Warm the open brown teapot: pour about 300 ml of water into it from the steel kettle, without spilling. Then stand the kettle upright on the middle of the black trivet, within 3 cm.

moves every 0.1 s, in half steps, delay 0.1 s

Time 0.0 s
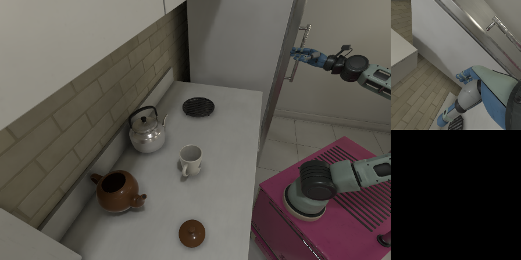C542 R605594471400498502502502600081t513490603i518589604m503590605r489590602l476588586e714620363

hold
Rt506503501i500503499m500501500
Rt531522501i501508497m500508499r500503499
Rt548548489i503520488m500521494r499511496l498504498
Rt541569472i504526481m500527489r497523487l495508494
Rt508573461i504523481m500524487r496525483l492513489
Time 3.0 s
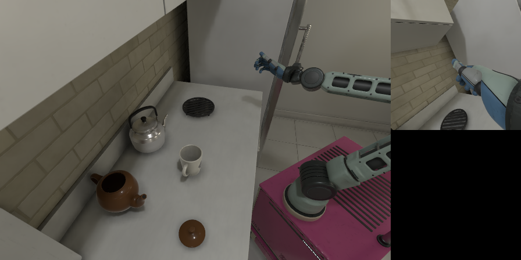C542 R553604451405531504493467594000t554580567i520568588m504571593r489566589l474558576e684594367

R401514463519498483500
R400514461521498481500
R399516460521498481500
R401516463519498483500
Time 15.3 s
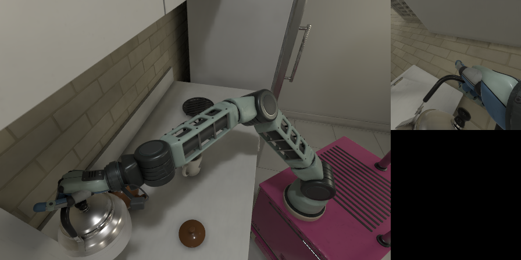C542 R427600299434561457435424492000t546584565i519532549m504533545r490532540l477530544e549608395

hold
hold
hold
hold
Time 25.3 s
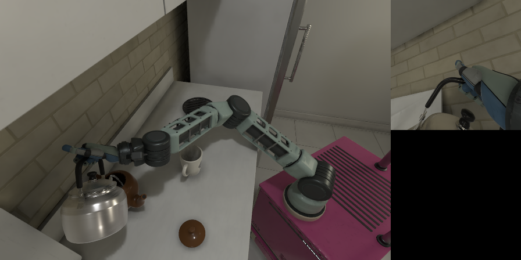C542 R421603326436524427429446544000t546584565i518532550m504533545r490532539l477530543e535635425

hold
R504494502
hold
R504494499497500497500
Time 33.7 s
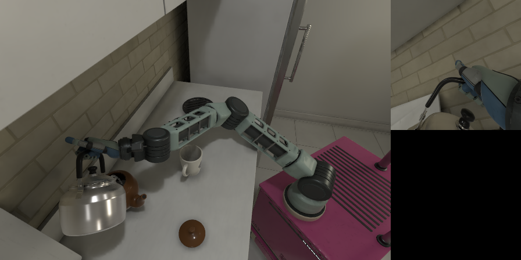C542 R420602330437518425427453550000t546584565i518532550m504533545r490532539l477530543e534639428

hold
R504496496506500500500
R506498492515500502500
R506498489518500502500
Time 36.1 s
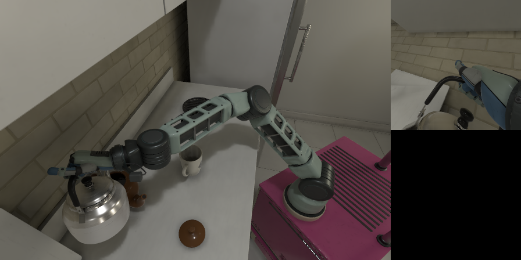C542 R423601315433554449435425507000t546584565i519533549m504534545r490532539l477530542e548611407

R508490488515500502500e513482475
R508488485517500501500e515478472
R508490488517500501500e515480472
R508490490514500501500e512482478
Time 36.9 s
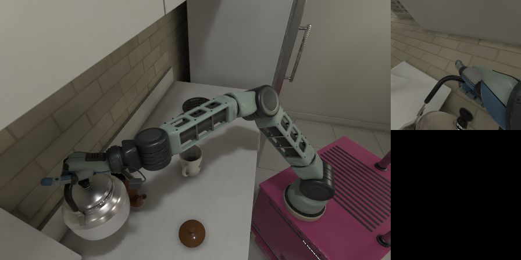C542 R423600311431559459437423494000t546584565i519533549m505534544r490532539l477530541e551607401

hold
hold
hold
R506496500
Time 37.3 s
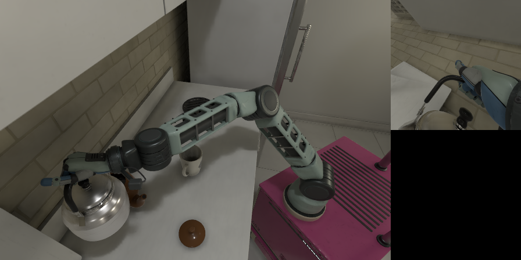C542 R423600311431559459437423494000t546584565i519533549m505534544r490532539l477530541e551607400

R506498500
hold
hold
hold
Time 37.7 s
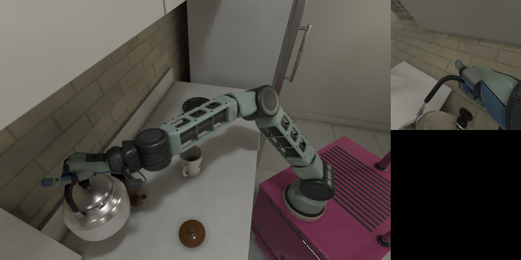C542 R423600311431559459437423494000t546584565i519533549m505534544r490532539l477530541e551607401

R514490509501502499500
R522484521
R530476533503504500500
R538472544504506499500
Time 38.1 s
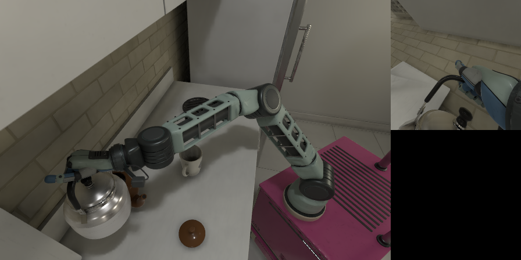C542 R426598314430559460437423495000t546584565i519533549m505534544r490532539l477530541e555604403

R551464556504508499500
R558460567503508497500
R560456572503508497500e590454518
R563454575504510499500e596456513
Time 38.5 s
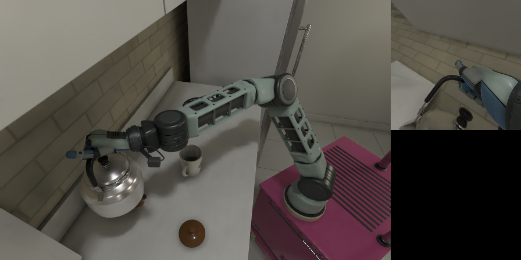C542 R435591328428560464437423497000t546584565i519533549m505534544r490532539l477530541e572594408

R564456580504510499500e605452499
R563458578504510496500i500501499
R558464582504510496500
R557470583504510499500e601466471
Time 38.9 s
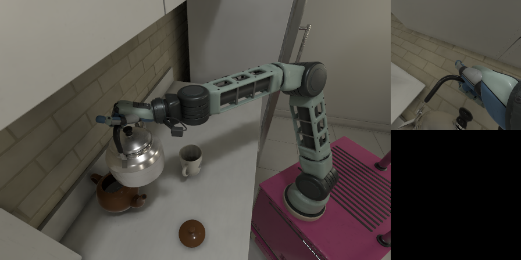C542 R448582345426561471436423501000t546584565i519533549m505534544r490532540l477530541e596584405

R548482586504512499500e585476474
R541490587503512497500e563490504
R538498590503512497500e540508561
R536500599503512497500e534518588
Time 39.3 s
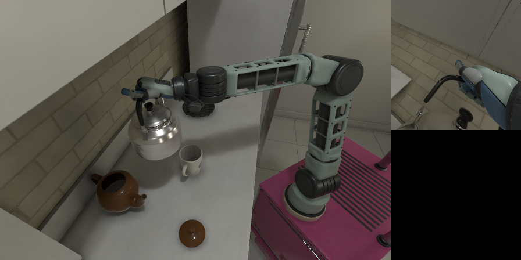C542 R457579365424561478436423505000t546584565i519533549m505534544r490532539l477530541e610582407

R537502604504512499500l499501499e537516574
R538504601504512499500
R535504598503512497500i500502499
R532504601503512497500
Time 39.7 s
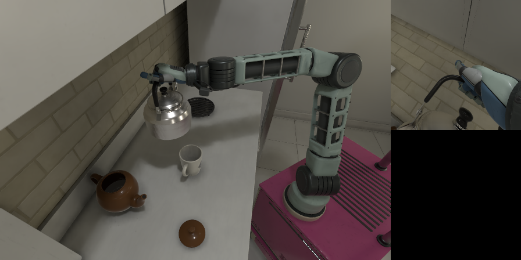C542 R464580387422562486437423509000t546584565i519533549m505534544r490532539l476530541e618585420

R532504601504512499500
R533504599504512499500e539514537
R535506598504512496500e538514533
R533508599504512496500e535516533
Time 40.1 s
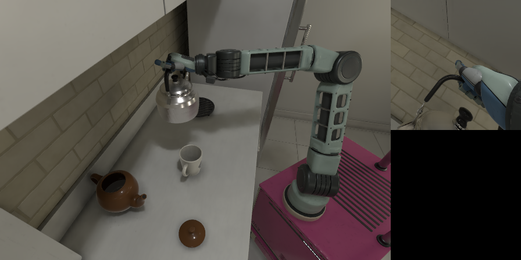C542 R471581410422562494438423513000t546584565i519534548m505534544r490532539l476530541e627588429

R531516596503512497500e532518533
R529526595503512497500e531518534
R528534591503510497500e526522541
R525542590503510497500e524530551
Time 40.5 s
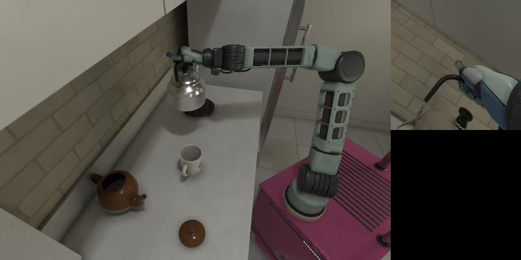C542 R477586431422563502438423517000t546584565i519534548m505534544r490532540l476530541e633593437

R523552585501510499500e520540560
R520558579501510499500e515544564
R519562577503510497500e515546562
R519564580503510497500e514548557
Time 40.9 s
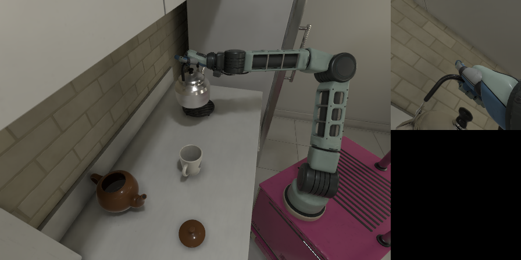C542 R481599450423563508440423521000t546584565i519534548m505534544r490532539l476530541e637604453

R520564579503510497500e516548553
R519562577503510497500e518540541
R518560576503510497500e515536532
R516556569503508497500e514536530
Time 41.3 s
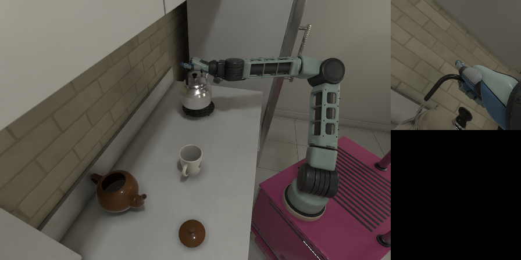C542 R484614468424563515441423524000t546584565i519534548m505534544r490532539l476530541e640616466

R515548562503508497500e513534529
R514538552501506499500e509528522
R512526535500504497500e508516512
R509516522500504497500e504506504
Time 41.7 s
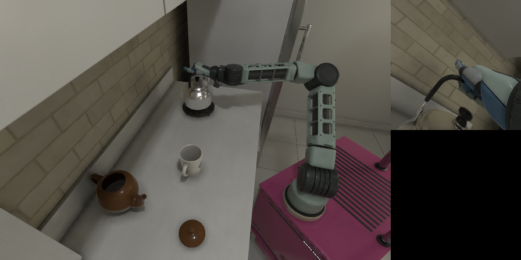C542 R487625481424563520443422526000t546584565i519534549m505534544r490532540l476530541e642625473

R505506512e501498499
Re500492494
Re500488492
Re502486490
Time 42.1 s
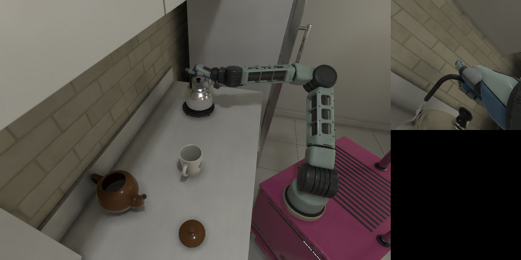C542 R487627483425563521443423527000t546584565i519534549m505534544r490532540l476530541e642626474

Re502486490
Re502488490
Re500488492
R503498497500498497500l500501499e502492493
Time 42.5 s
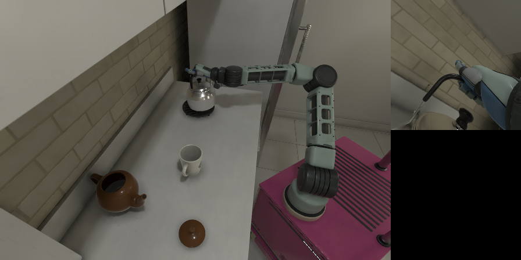C542 R487627483425563521443423527000t546584565i519534548m505534544r490532539l476530541e642626473

R503502497499496499500e503494494
R501504499499494499500m500502500e503494494
R501504499497492497500e502494496
R503504497497494497500e503496497
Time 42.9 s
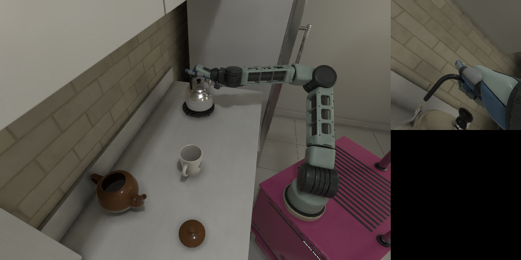C542 R487628483424563517442423525000t546584565i519534548m505535544r490532539l476530541e642628474

R503506497499496499500e503496497
R501506499499496499500e501496499
R501506499i500502499e500498497
R504506499e501496499
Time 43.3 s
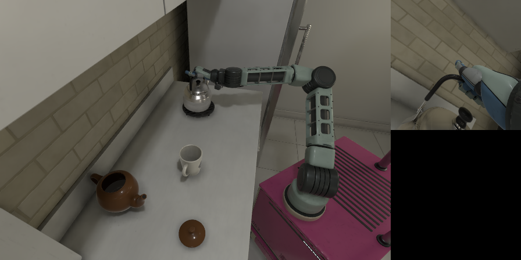C542 R487630483424563514441423525000t546584565i519534549m505534544r490532540l476530541e642630476

R503506497e502496496
R503506497e500496497
R501508499e501498499
R504494499
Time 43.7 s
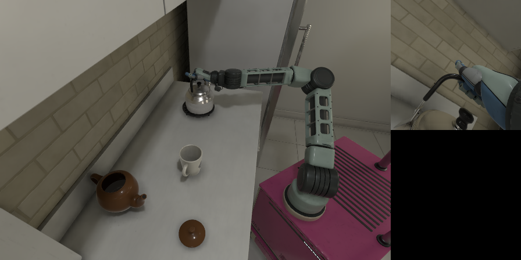C542 R487633483424563514441423525000t546584565i519535548m505535544r490532539l476530541e642631477

hold
hold
R501496499
hold
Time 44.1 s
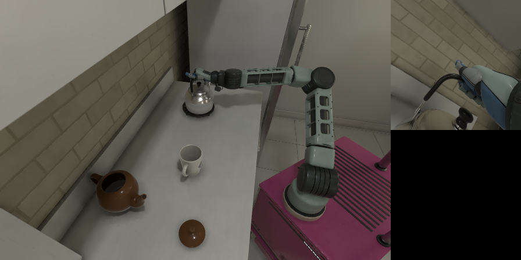C542 R487632483424563514441423525000t546584565i519535548m505535544r490532540l476530541e643631477

hold
Ri500501497m500501498r499501498
R503498497500500500500i500500502m500500503r500499504l500500503
Rt504498501i500504520m500502523r500501523l500503518
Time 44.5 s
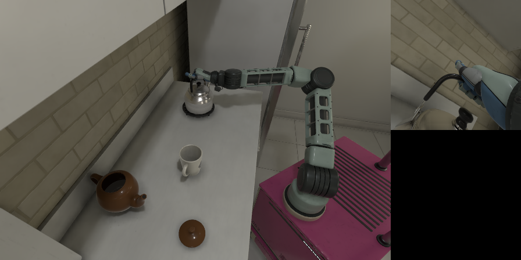C542 R487632483424563514441423525000t546584565i519534547m505534544r490532539l476530541e643632477

Rt507497501i500522537m499519543r500516541l499517531
R501498499i500529533m499534542r499534542l497527530
Rt505498501i501525518l497522516
Ri501513506m500520508r499519508l498513505
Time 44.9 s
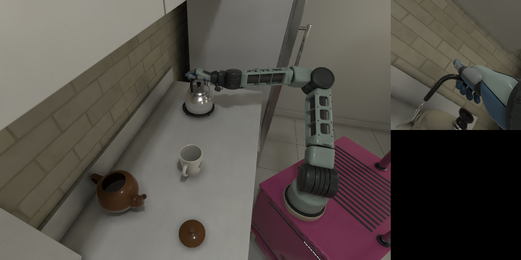C542 R487632483424563513441423525000t552581566i518556585m504557590r490553585l475549574e643631477

Ri501508502m500509502r499508501l499505501
hold
Ri500503500m500502500
hold
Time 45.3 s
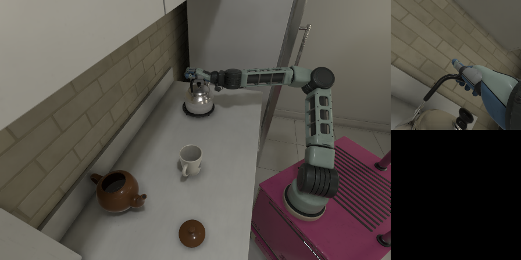C542 R487632483424563514441423525000t554580567i520567588m504570594r489566588l473557576e643631477

hold
hold
R501492499
R501482499
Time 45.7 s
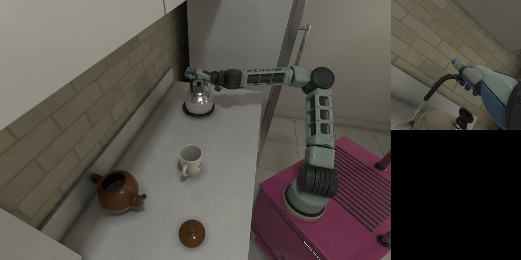C542 R487632483424563514441423525000t554580567i519567588m504571593r489566588l473557576e642630476

R501468499
R503454497
R510446496e506452462
R519444494
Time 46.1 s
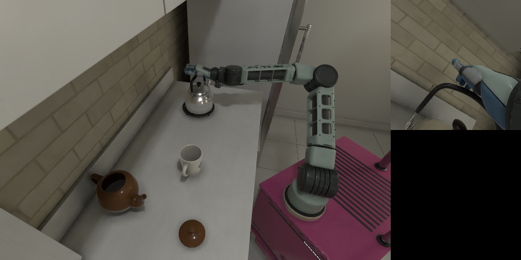C542 R487625483424563514441423525000t554580567i519567588m504571593r489566588l473557576e643622470

R539450489
R563458480
R579464477
R582464474
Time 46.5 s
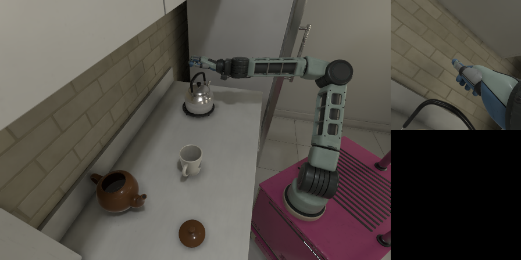C542 R497615480424563514441423525000t554580567i519567588m504571593r489566589l473557576e655612457

R576468477
R563474480
R549480485
R535484488500498500500
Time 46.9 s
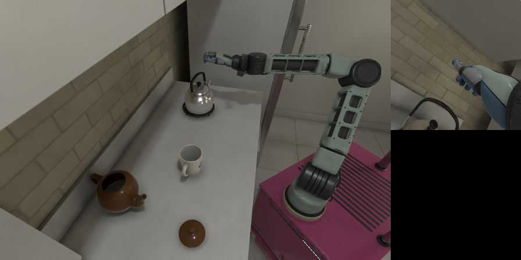C542 R512609476424563514441423525000t554580567i519567588m504571593r489566588l473557576e667605443

R520490492
hold
hold
R503498500
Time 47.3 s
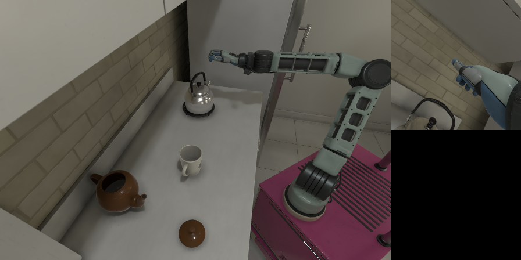C542 R515607474424563513441423525000t554580567i519567588m504571593r489566589l473557576e668603439

hold
hold
hold
hold
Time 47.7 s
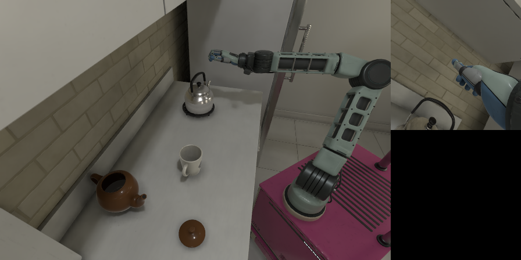C542 R516607475424563513441423525000t554580567i519567588m504571593r489566589l473557576e668603439

hold
hold
hold
hold
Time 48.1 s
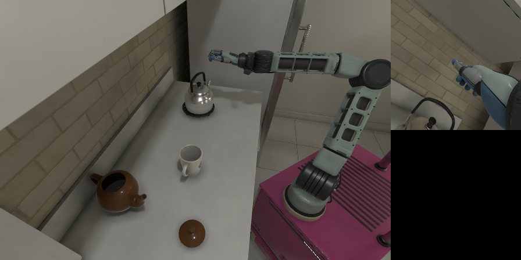C542 R516607475424563513441423525000t554580567i519567588m504571593r489566588l473557576e668603439

hold
hold
hold
hold
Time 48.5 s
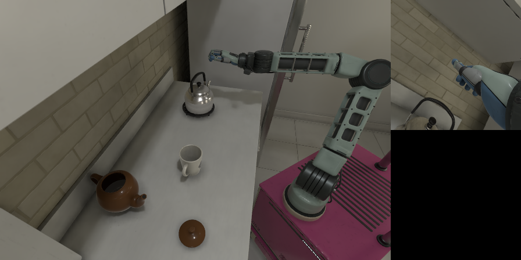C542 R516607475424563513441423525000t554580567i519567588m504571593r489566589l473557576e668603439

hold
hold
hold
hold
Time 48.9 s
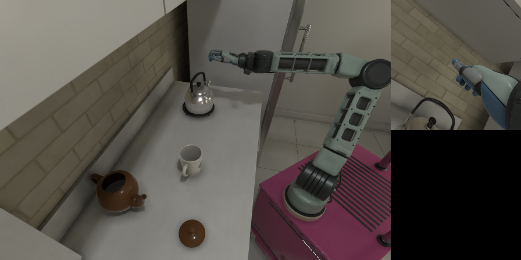C542 R516607475424563513441423525000t554580567i519567588m504571593r489566589l473557576e668603439

done
